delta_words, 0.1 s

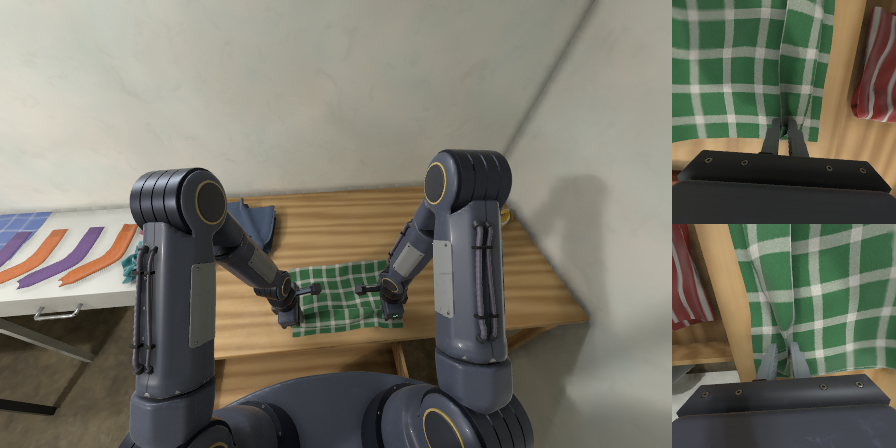R 150 781 318, 0 100 0, -10 0 100, 18. L -109 780 300, 18 98 2, 10 1 -99, 11. Base. Head -6 49. Camera 1596, 0 76 65, 100 0 0

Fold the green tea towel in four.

R down 2 near 3 tipaway 0 open 1 L right 1 down 1 near 4 tipaway 0 open 6 B500500500
